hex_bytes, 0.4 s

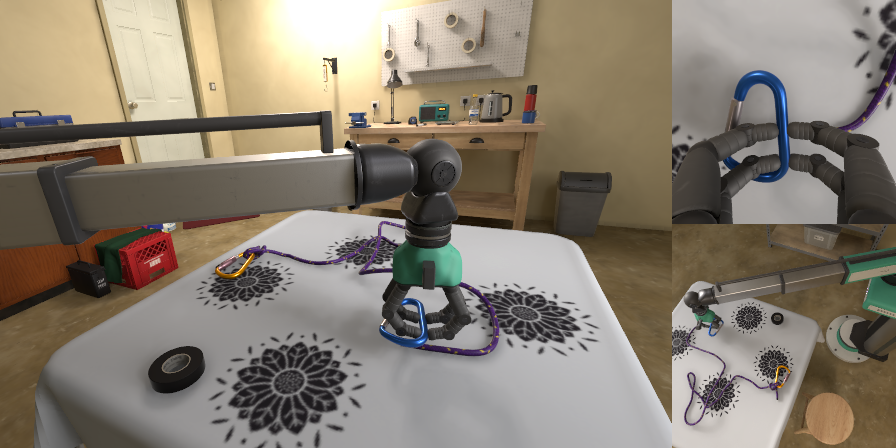R 116 327 414, 0 100 0, 98 0 -19, 6, tips 18 -12 130, 18 11 130, -18 11 131, -18 -11 130. Camera 1072, -2 34 94, 100 5 0

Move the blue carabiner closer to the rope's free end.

7FE86680080E7FF79BFFF800800800800800800800800800800800800
